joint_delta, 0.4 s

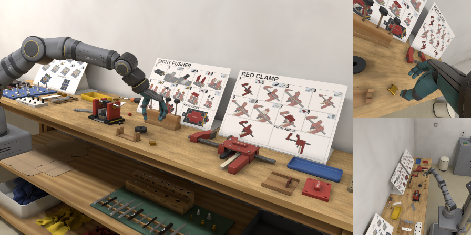R joints 54 46 -16 55 32 49 -36, 388 -519 105, -1 1 -100, 76 -65 -1, 41, tips 12 13 105, 20 66 106, 6 66 105. Torso joints 494. Base. Camera -456 -1148 422, 81 51 -28, 55 -83 7

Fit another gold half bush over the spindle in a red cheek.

R496528504549513411509501t500501500i500500500m500500500
